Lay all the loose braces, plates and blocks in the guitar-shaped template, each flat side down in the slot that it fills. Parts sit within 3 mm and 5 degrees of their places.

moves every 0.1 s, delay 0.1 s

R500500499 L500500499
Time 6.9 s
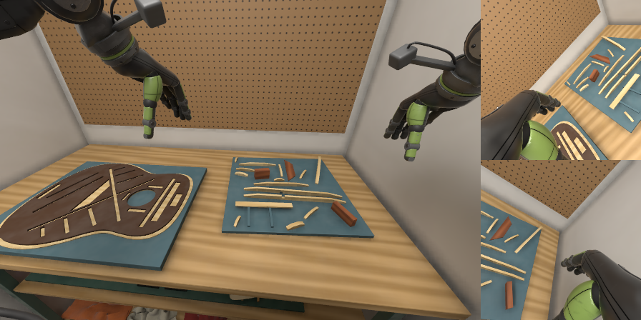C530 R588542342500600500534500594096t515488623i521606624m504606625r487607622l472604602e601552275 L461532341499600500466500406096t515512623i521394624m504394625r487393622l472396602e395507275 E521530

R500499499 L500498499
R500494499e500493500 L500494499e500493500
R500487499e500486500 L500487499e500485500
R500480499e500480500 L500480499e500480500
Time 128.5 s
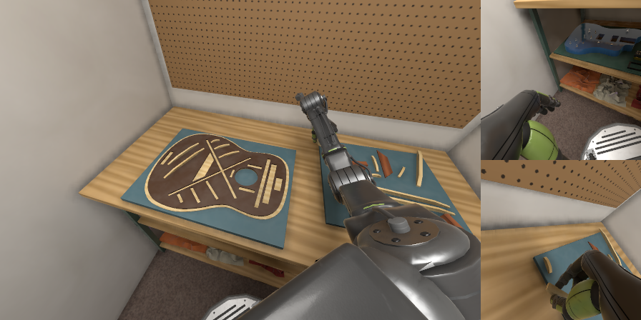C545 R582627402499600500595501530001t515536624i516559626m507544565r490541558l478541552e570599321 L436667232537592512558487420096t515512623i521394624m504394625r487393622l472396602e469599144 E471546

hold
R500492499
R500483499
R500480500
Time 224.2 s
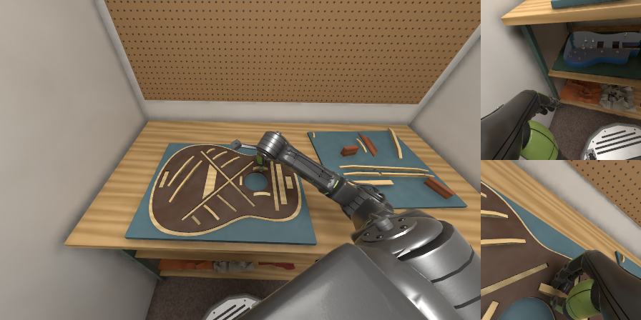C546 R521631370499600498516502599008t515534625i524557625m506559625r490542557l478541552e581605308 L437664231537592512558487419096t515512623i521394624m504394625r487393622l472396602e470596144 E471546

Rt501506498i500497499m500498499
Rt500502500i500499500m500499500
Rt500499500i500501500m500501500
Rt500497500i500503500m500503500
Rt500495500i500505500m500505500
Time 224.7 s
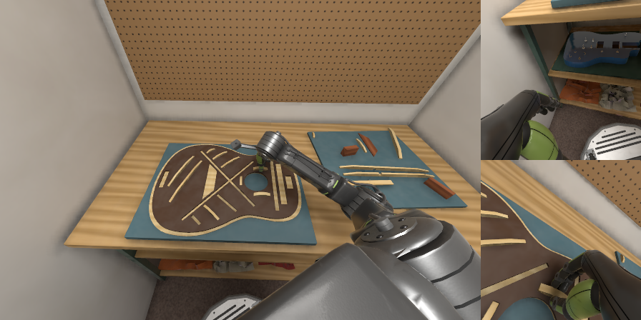C546 R521631370499600498516502599011t514533625i524558625m506560625r490542557l478541552e581605308 L437664231537592512558487419096t515512623i521394624m504394625r487393622l472396602e470596144 E471546

Rt500492500i500510500m500508500r500499504l500499503
Rt500494500m500506500l500499504
Rl500499502
Rr500500502l500500502
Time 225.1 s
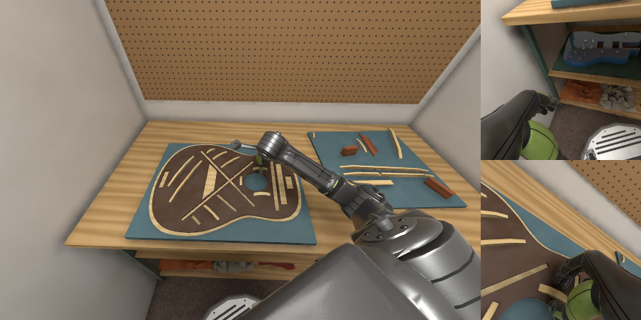C546 R521631370499600498516502599027t514526625i524567625m506568625r490541561l478540555e581605308 L437664231537592512558487419096t515512623i521394624m504394625r487393622l472396602e470596144 E471546

Rt501500500r500500502
Rr500500502l501500502
Rr500500502l501500502
R500500500r500500502
R500498500r500500502l500500502
R499496500
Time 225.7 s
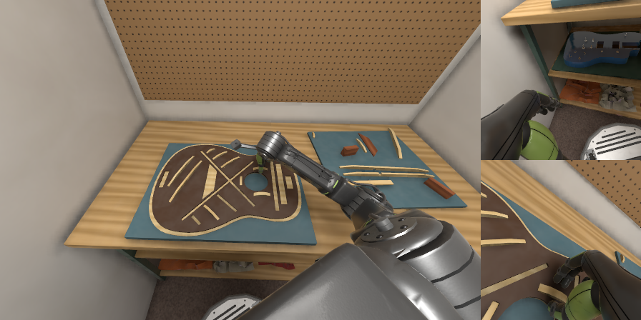C546 R521631370499600498516502599028t515525625i524568625m506568625r490541565l478540559e581605308 L437664231537592512558487419096t515512623i521394624m504394625r487393622l472396602e470596144 E471546

R499492500r500499501
R501486499r500499501l501499500
R512474498500502500500
R525466496500504499500
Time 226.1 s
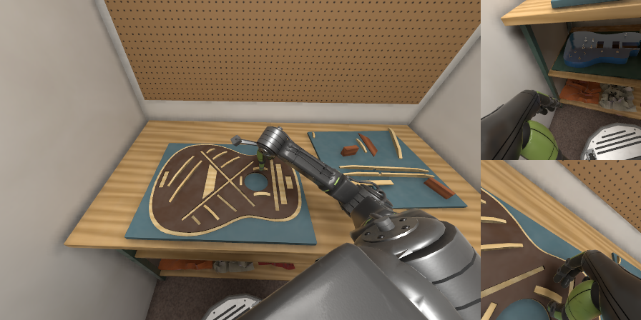C546 R521626370498600498516502599028t515525625i524568625m506568625r490540566l479539560e581604309 L437664231537592511558487419096t515512623i521394624m504394625r487393622l472396602e470596144 E471546

R537471494500506499500
R546483493500508500500e535481487
R551492492500509500500
R552496491500509499500
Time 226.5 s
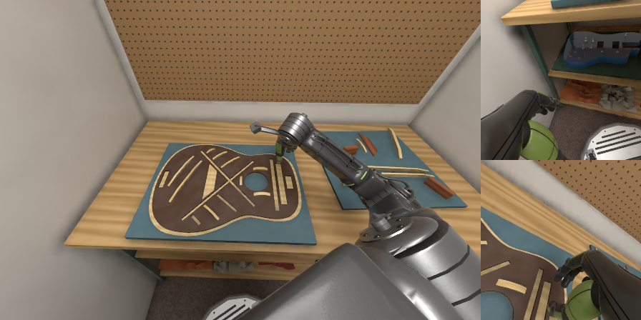C546 R542615367498600499528501596028t515525625i524568625m506568625r490540566l479539559e596595305 L437664231537592512558487419096t515512623i521394624m504394625r487393622l472396602e470597144 E471546

R551499492500509499500
R551500492500509499500
R551500492500509500500
R552500493500510500500
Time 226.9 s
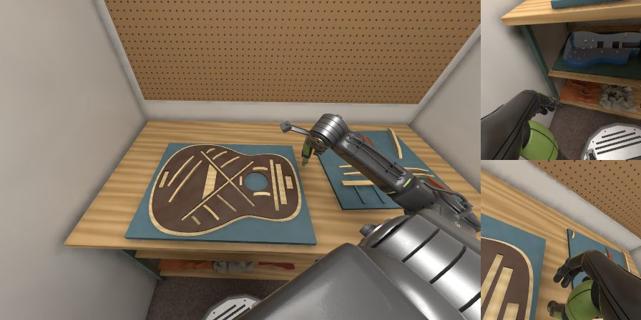C546 R562614363499600499539501592028t515525625i524568625m506568625r490540566l479539559e606590295 L437664231537592512558487419096t515512623i521394624m504394625r487393622l472396602e470596144 E471546

R553500493500510499500
R553501493500510499500
R553501492500510499500
R553501492500510499500
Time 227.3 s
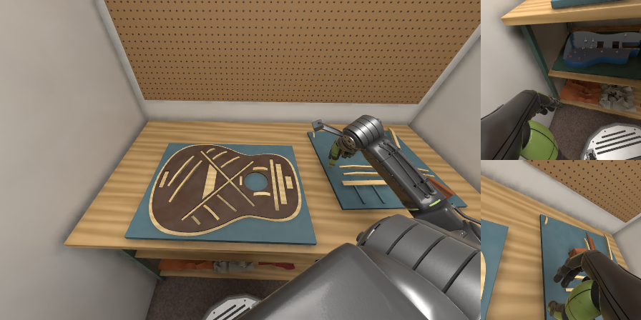C546 R585614360498600500552501585028t515525625i524568625m506568625r490540566l479539559e610595280 L437664231537592512558487419096t515512623i521394624m504394625r487393622l472396602e470596144 E471546

R552501493500509498500
R552501493500509499500
R552500493500510499500e502501484
R552500492500510499500e503498487
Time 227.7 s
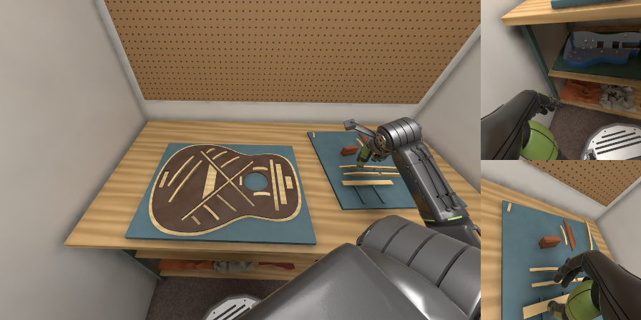C546 R609614356498600500564501577028t515525625i524568625m506568625r490540566l479539559e610598271 L437664232537592512558487419096t515512623i521394624m504394625r487393622l472396602e470596144 E471546

R552500493500509499500e503498490
R553501493501509499500e502498493
R553500493500510499500
R552500493500510499500
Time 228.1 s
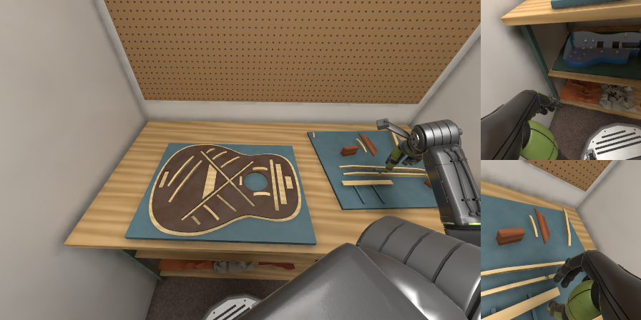C546 R635614352499600500575501566028t515525625i524568625m506568625r490540566l479539559e611597266 L437664232537592512558487419096t515512623i521394624m504394625r487393622l472396602e470596144 E471546

R552500493501510498500
R552500493501509498500
R552499493500509499500
R553499493500510499500e508485508
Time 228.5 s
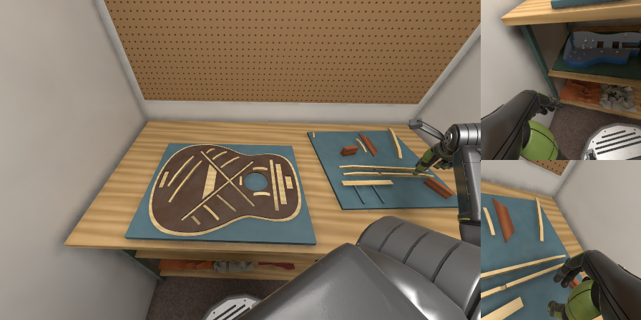C546 R658614348499600501584500555028t515525625i524568625m506568625r490540566l479539559e613594268 L437664232537592512558487419096t515512623i521394624m504394625r487393622l472396602e470597144 E471546

R552501493500510499500
R551504493500509498500
R544508495501508498500
R535512496501507499500
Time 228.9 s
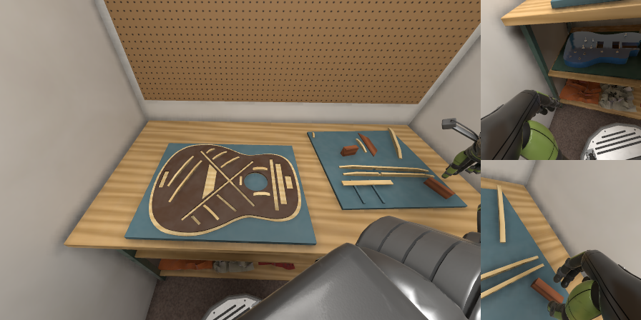C546 R678616345500600500590500544028t515525625i524568625m506568625r490540566l479539559e615589272 L437664232537592512558487419096t515512623i521394624m504394625r487393622l472396602e470596144 E471546

R521514498500504499500
R508514500
R501509501
hold
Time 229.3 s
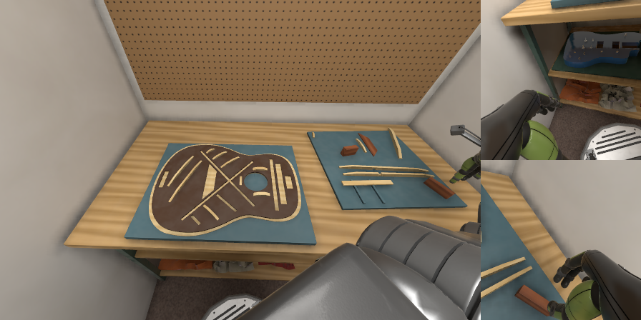C546 R686622344500600501592500540028t515525625i524568625m506568625r490540566l479539559e616586276 L437664231537592512558487419096t515512623i521394624m504394625r487393622l472396602e470596144 E471546

hold
hold
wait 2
R497500501
hold
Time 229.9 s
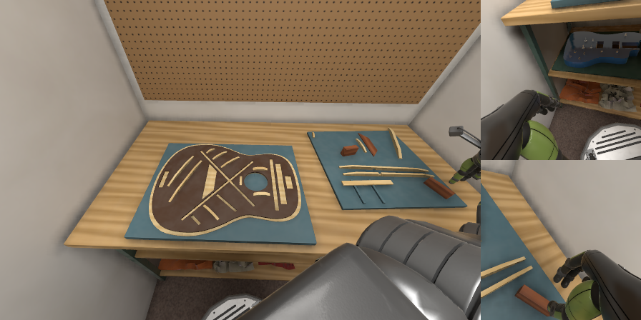C546 R686622344501600501592499540028t515525625i524568625m506568625r490540566l479539559e615587276 L437664232537592512558487419096t515512623i521394624m504394625r487393622l472396602e470596144 E471546

hold
hold
R497505501500501500500
R494511502500502500500
R493515502499502500500
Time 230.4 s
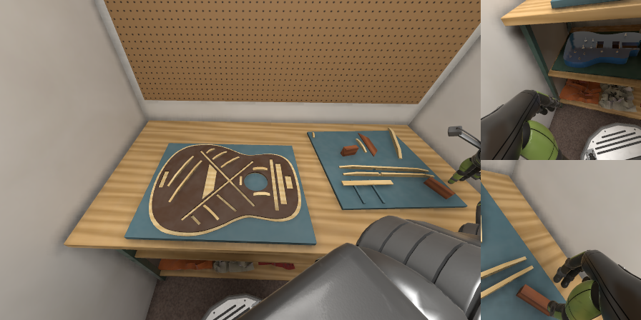C546 R685623344501600501592499539028t515525625i524568625m506568625r490540566l479539559e615587275 L437664232537592512558487419096t515512623i521394624m504394625r487393622l472396602e470596144 E471546

R494517502499502500500
R496518501
R498517500
R499513500
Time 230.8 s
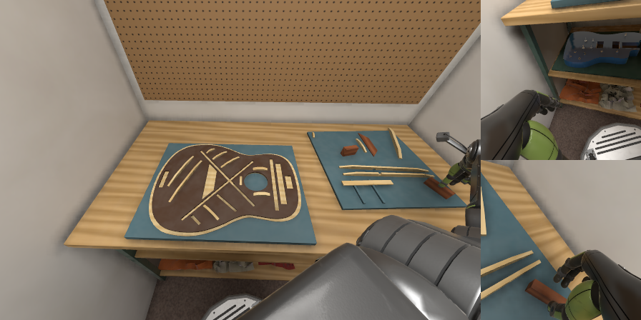C546 R683631345500600500593500537028t515525625i524568625m506568625r490540566l479539559e614590276 L437664232537592512558487419096t515512623i521394624m504394625r487393622l472396602e470596144 E471546

R499509500
R499505500
hold
hold
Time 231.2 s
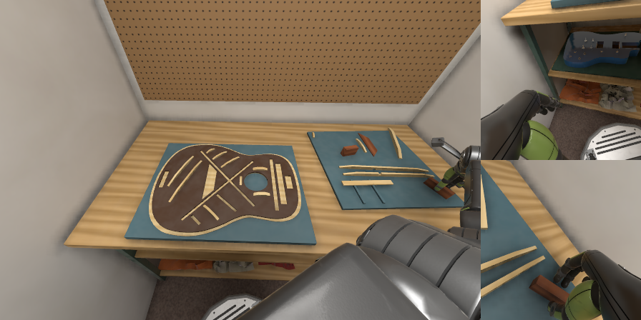C546 R683634345500600500593500537028t515525625i524568625m506568625r490540566l479539559e613591276 L437664232537592512558487419096t515512623i521394624m504394625r487393622l472396602e470596144 E471546

hold
Rt500506500i500495500m500495500
hold
Rt500506500i500495500m500495500
Rt500506500i500495500m500495500
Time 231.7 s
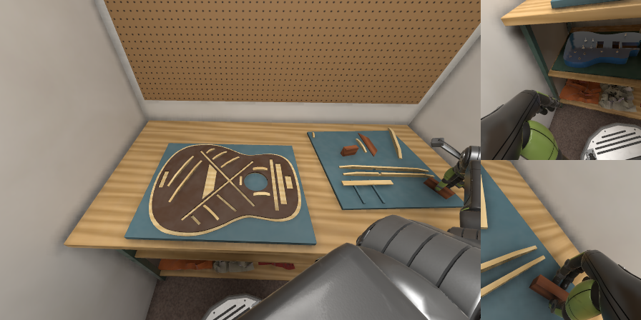C546 R683634345500600500593500537018t515530625i524564625m506564625r490540566l479539559e613591276 L437664232537592512558487419096t515512623i521394624m504394625r487393622l472396602e470596144 E471546

Rt500506500i500495500m500495500
Rt500501500i500494500m500495500
Rt500505498i499498499m500499499
Rt501511496i499498498m500498498r500500497l500501498
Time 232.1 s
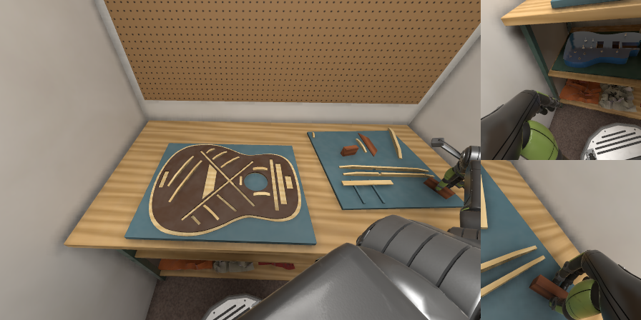C546 R683634345500600500593500537013t515531625i524559626m506560626r490540566l479539559e613591276 L437664232537592512558487419096t515512623i521394624m504394625r487393622l472396602e470596144 E471546

R499498501l501500497
R499494501i499496499m500496499r500500497l501500497
R499488500t500508498i499494499m500495498r500500497l501500497
R498482500r500500497
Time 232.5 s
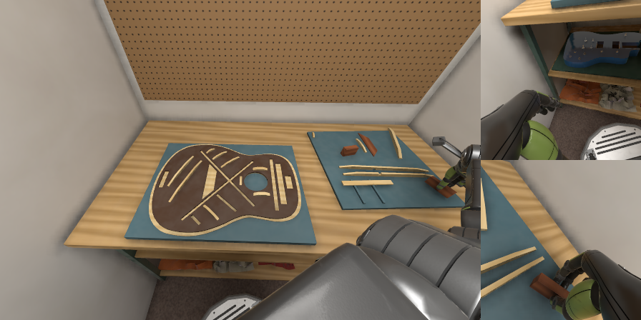C546 R683633345500600500593500537012t515534624i524561626m506561626r490540563l479539556e613591276 L437664232537592512558487419096t515512623i521394624m504394625r487393622l472396602e470596144 E471546

R498476501e506490498
R499470501i499496499r500501497l500501498
R499471501
R498475501
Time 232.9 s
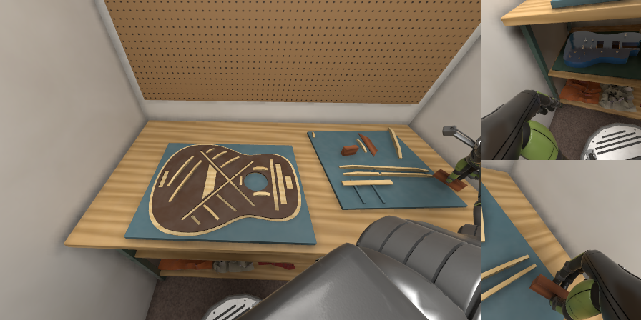C546 R683621345500600500593500537012t515534625i524560626m506561625r490540559l479540554e615587275 L437664232537592512558487419096t515512623i521394624m504394625r487393622l472396602e470596144 E471546

R498482500t501509498r500501499l500501499
R499488500
R499494500
hold
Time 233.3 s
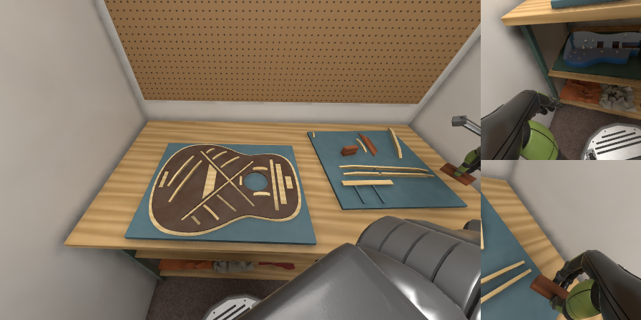C546 R683614345500600500593500537012t515534625i523561626m506561625r490541558l479541552e616584276 L437664232537592512558487419096t515512623i521394624m504394625r487393622l472396602e470596144 E471546

hold
R499500501
hold
hold
R489500500500497500500
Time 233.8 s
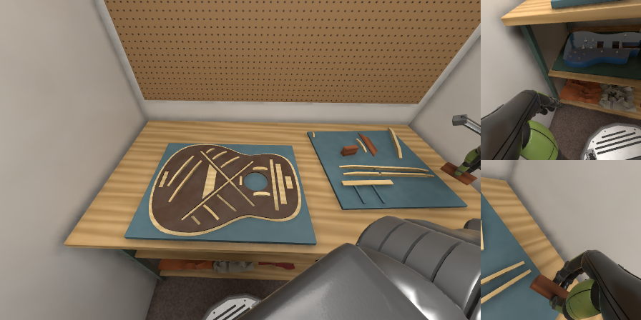C546 R683614345500600500593500537012t515534625i523561626m506561625r490542558l479541552e616584276 L437664232537592512558487419096t515512623i521394624m504394625r487393622l472396602e470596144 E471546

R478500500500494500500
R467500501500491500500
R458501502500488500500
R451501502500485500500e494516479
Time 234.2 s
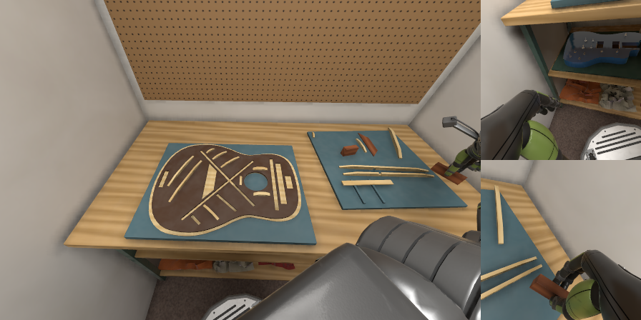C546 R673614345501600500589499546012t515534625i523561626m506561625r490542558l479541552e615588272 L437664232537592512558487419096t515512623i521394624m504394625r487393622l472396602e470596144 E471546

R446501502500484500500e494514480
R444501502500483500500e493513483
R444502502500483501500e493512486
R444502502500483501500e494510488
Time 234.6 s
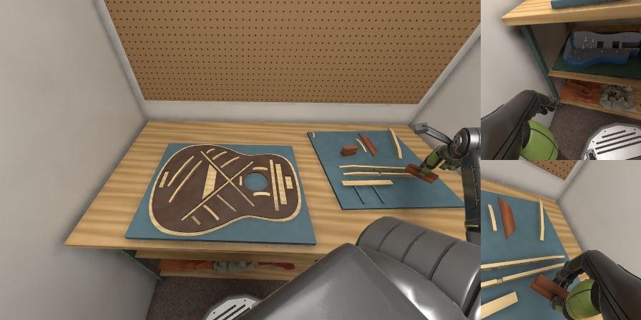C546 R651614346502600501575498566012t515534625i523561626m506561625r490542558l479541552e612596264 L437664232537592512558487419096t515512623i521394624m504394625r487393622l472396602e470597144 E471546

R444501503500483501500
R444501503500483501500
R444501503500483501500
R444501502500483501500
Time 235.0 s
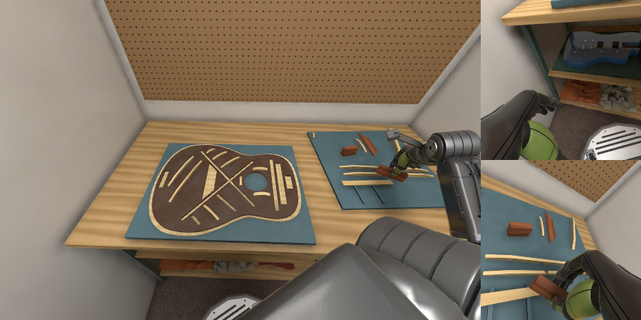C546 R627614348501600502556498582012t515534625i523561626m506561625r490542558l479541552e610600259 L437664232537592512558487419096t515512623i521394624m504394625r487393622l472396602e470597144 E471546

R444502502499483501500
R444502503499483501500
R445501503500483501500e501499504
R445500502501483501500
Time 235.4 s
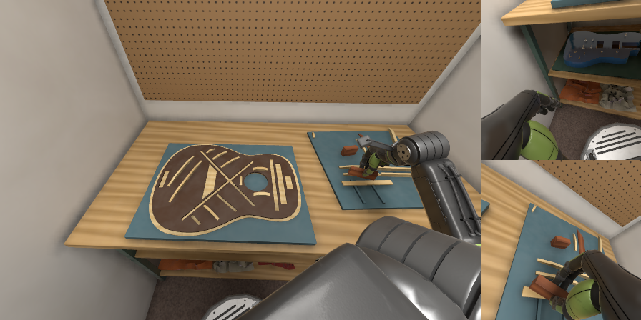C546 R603614349500600501534499594012t515534625i523561626m506561625r490542558l479541552e608602259 L437664232537592512558487419096t515512623i521394624m504394625r487393622l472396602e470597144 E471546

R445501502500483501500
R445501503500483501500
R445501503500483500500
R446501502500484501500
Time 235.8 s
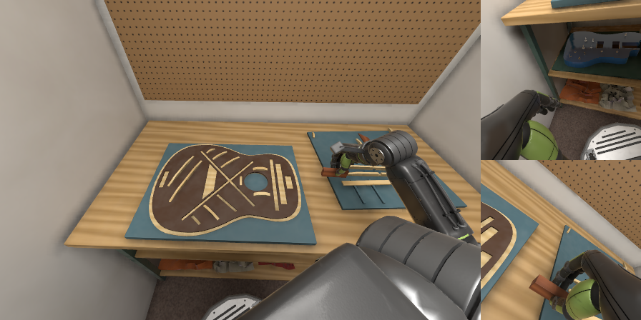C546 R580614350500600502509498600012t515534625i523561626m506561625r490542558l479541552e609601263 L437664232537592512558487419096t515512623i521394624m504394625r487393622l472396602e470597144 E471546

R446501502500484501500
R446501502500483501500
R446501503500483501500e502486532
R446502503500483501500
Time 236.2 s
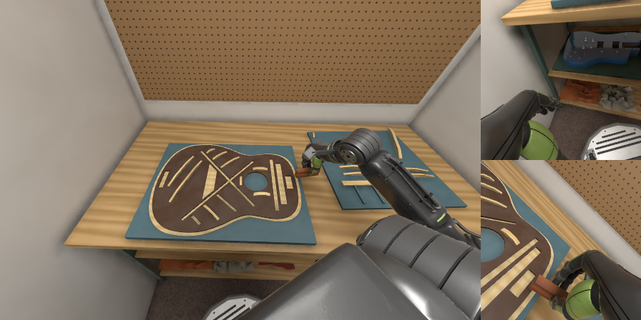C546 R556614351499600502484498599012t515534625i523561626m506561625r490542558l479541552e609598274 L437664232537592512558487419096t515512623i521394624m504394625r487393622l472396602e470597144 E471546

R446502503500484501500
R446501503500484501500
R447501503500484501500e484492540
R447501503500484502500e474506536
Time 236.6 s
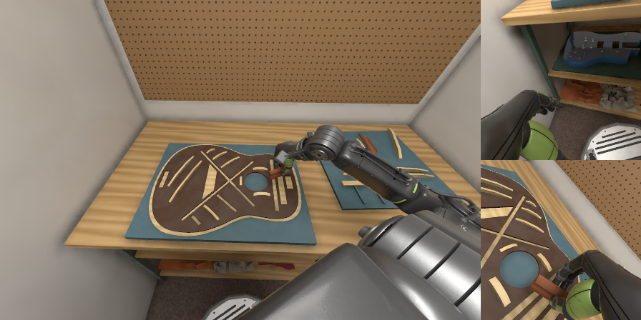C546 R530615353499600502457498590012t515534625i523561626m506561625r490542558l479541552e606590296 L437664232537592511558487419096t515512623i521394624m504394625r487393622l472396602e470597144 E471546

R446501504500483502500e466516533
R445500504501483502500e459520530
R445500504501483501500
R445500503500483501500
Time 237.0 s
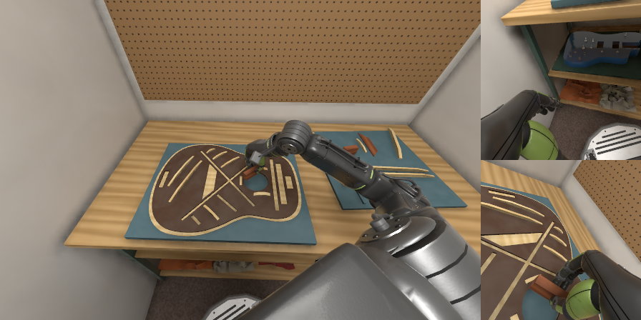C546 R509614354497600501438497579012t515534625i523561626m506561625r490542558l479541552e594595307 L437664231537592511558487419096t515512623i521394624m504394625r487393622l472396602e470596144 E471546

R445501503500484501500
R445501503500484502500
R446501503500483502500
R446500504500483501500
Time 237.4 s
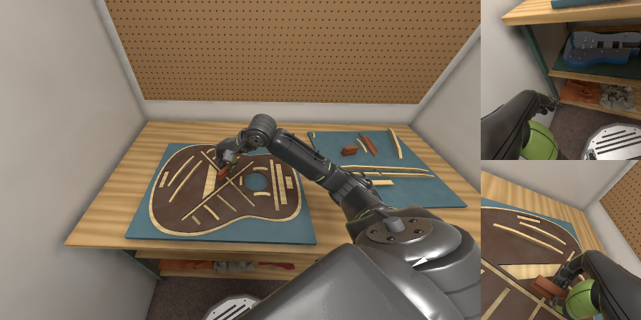C546 R483614355496600500419497558012t515534625i523561626m506561625r490542558l479541552e569601319 L437664231537592511558487419096t515512623i521394624m504394625r487393622l472396602e470596144 E471546

R446500504500484501500
R446501503500484502500
R445501503501484502500
R446501503501484501500
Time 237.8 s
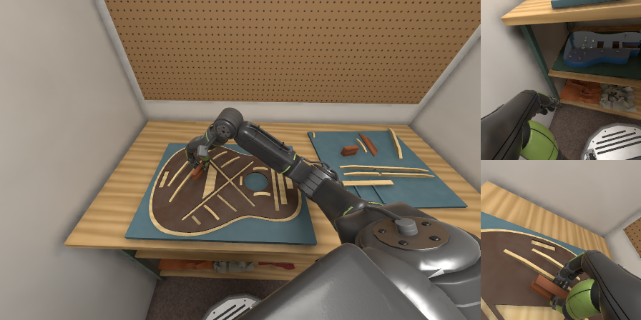C546 R462615356496600499408496539012t515534625i523561626m506561625r490542558l479541552e553600323 L437664231537592511558487419096t515512623i521394624m504394625r487393622l472396602e470596144 E471546

R446501504500484501500
R446504504500484501500
R448508503500484502500
R457515503500487502500
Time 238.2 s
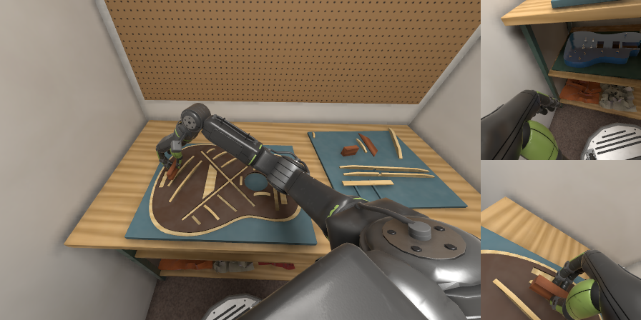C546 R438615357496600498401496515012t515534625i523561626m506561625r490542558l479541552e531594326 L437664231537592511558487419096t515512623i521394624m504394625r487393622l472396602e470596144 E471546

R469521502500491501500
R483521501500495501500
R494518501
R500511501
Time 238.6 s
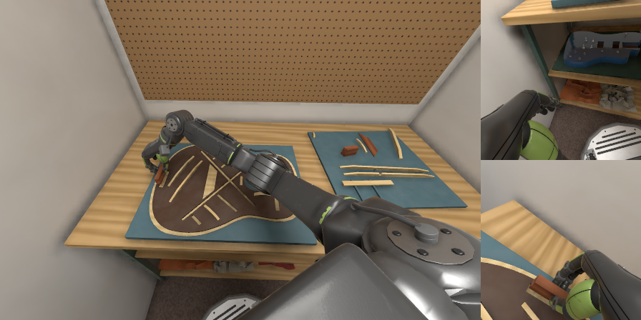C546 R427623358496600497400496503012t515534625i523561626m506561625r490542558l479541552e517590324 L437664231537592511558487419096t515512623i521394624m504394625r487393622l472396602e471596144 E471546

hold
hold
hold
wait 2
R502501500
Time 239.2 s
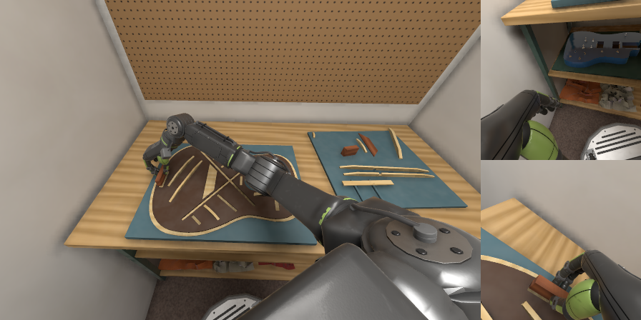C546 R427625358495600497400495503012t515534625i523561626m506561625r490542558l479541552e517591323 L437664231537592511558487419096t515512623i521394624m504394625r487393622l472396602e470596144 E471546

hold
hold
hold
R498504501499500499500
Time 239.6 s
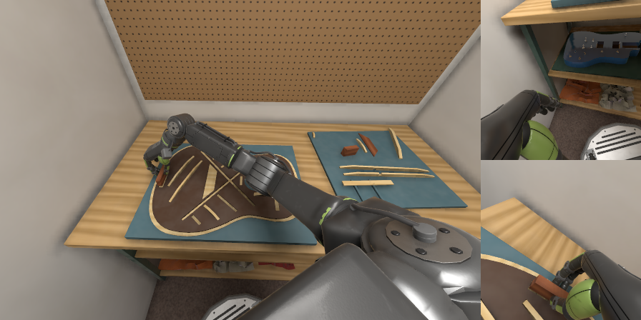C546 R427625358495600497400495503012t515534625i523561626m506561625r490542558l479541552e517591323 L437664231537592511558487419096t515512623i521394624m504394625r487393622l472396602e470596144 E471546

R497507502498500497500
R497507501
R499505500
R501504500
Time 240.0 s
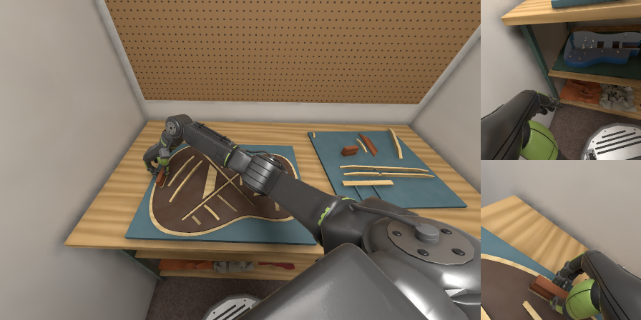C546 R426627359498600495400498503012t515534625i523561626m506561625r490542558l479541552e514589323 L437664231537592511558487419096t515512623i521394624m504394625r487393622l472396602e470596144 E471546

R502505500
Rm500497499r499501499
R500504501
hold
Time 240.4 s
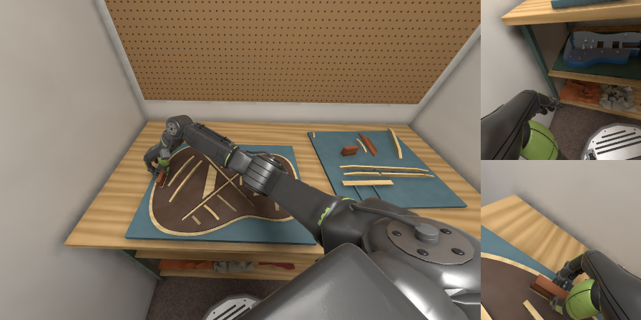C546 R426628359498600495400498503012t515534625i523561626m506561625r490542557l479541552e515590323 L437664232537592512558487419096t515512623i521394624m504394625r487393622l472396602e470596144 E471546

R501503501
hold
R501504500
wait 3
R501501500499500501500
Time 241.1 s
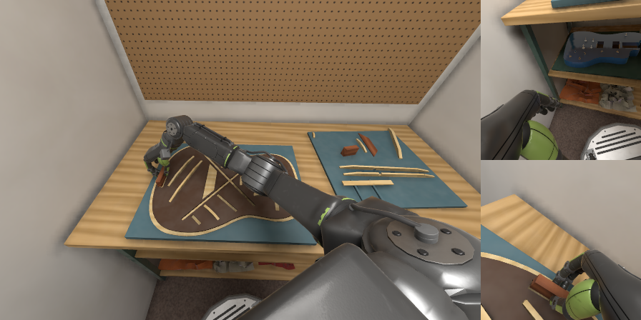C546 R426628359498600495400498503012t515534625i523561626m506561625r490542557l478541552e514590323 L437664232537592512558487419096t515512623i521394624m504394625r487393622l472396602e470596144 E471546

R501499501499499502500
R500501501
R499503500
R501504500
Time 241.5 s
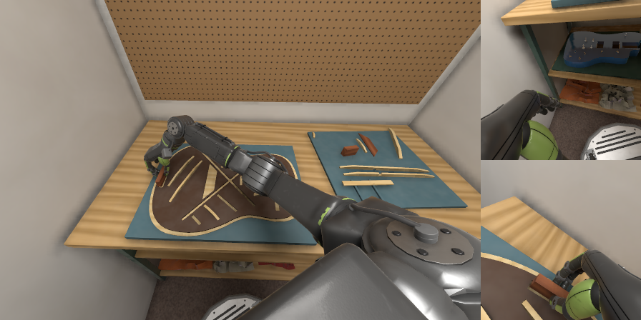C546 R426628359496600494400496502012t516534625i523561626m506561625r490542557l478541552e515590323 L437664231537592512558487419096t515512623i521394624m504394625r487393622l472396602e470596144 E471546

R502504500
hold
R500504501
R501504502
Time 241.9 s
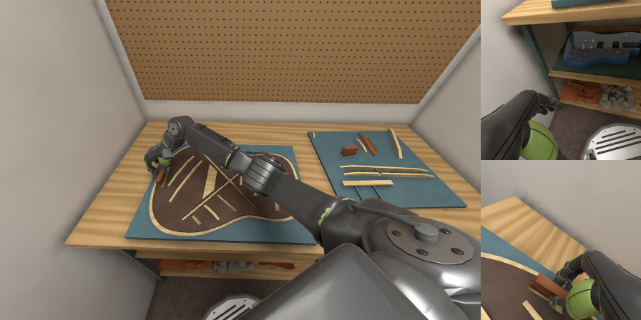C546 R426628359495600495400496502012t516534625i523561626m506561625r490542557l478541552e515590323 L437664232537592512558487419096t515512623i521394624m504394625r487393622l472396602e470596144 E471546

R502504502
R502504501
hold
R501503500
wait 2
R502501500
